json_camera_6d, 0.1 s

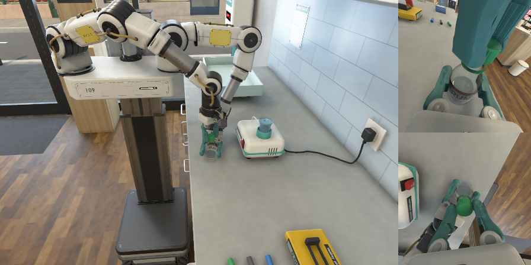R 40 10 845, 1 83 56, -80 34 -50, 28. L 41 74 880, -18 75 -63, -98 -10 15, 46. Camera 1496, -1 -83 -56
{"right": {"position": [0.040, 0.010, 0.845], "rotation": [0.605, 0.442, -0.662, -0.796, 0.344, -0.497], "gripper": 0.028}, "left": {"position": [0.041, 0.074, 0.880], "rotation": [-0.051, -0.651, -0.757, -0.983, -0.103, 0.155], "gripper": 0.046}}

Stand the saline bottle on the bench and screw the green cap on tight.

{"right": {"position": [0.041, 0.014, 0.849], "rotation": [0.605, 0.441, -0.663, -0.796, 0.345, -0.497], "gripper": 0.018}, "left": {"position": [0.041, 0.074, 0.880], "rotation": [-0.051, -0.651, -0.757, -0.983, -0.103, 0.154], "gripper": 0.037}}
